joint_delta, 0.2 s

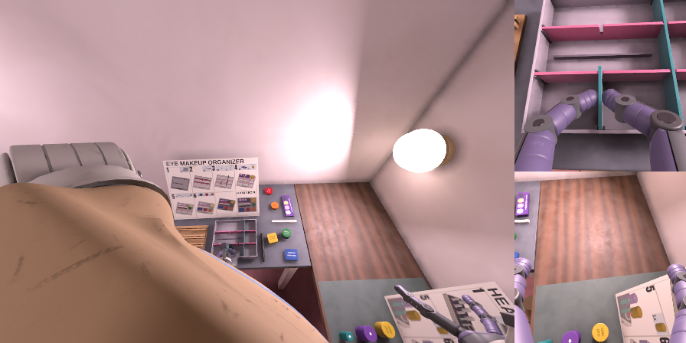R joints 5 55 -25 129 -38 -35 157, 388 -222 300, 63 44 -64, 57 -82 0, 126, tips 0 -74 146, 0 74 147. L joints -27 0 -37 76 65 -22 124, 160 304 26, 45 50 -74, 72 -69 -3, 1, tips 0 9 145, 0 -9 147. Torso joints 705. Base. Head 42 48. Camera 70 51 793, 49 45 -74, 67 -74 0

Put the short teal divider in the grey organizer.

Rt500500500i500500500 L500500500500500500500516t500511500i500489500 B500500500
